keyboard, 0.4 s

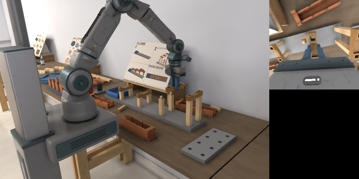R 197 378 1125, 0 100 1, 53 0 -85, 21. Base. Camera 548, -2 32 95, 100 5 0

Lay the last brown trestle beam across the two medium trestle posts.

> a35 f12 w13 q7 x11
